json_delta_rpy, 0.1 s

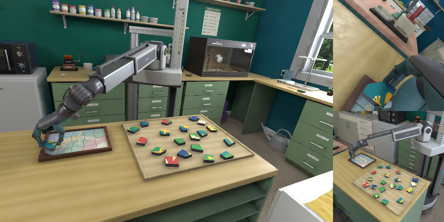R 796 -316 54, 3 -9 -100, 41 -91 10, 43, tips 16 16 122, 24 73 123, 6 73 123, -8 29 64, -17 31 57. Base. Camera 1405 136 490, -92 0 -38, -4 100 9

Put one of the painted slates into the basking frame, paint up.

{"arm": {"position": {"x": 0.0, "y": 0.3, "z": -0.7}, "grip": 0.30}}
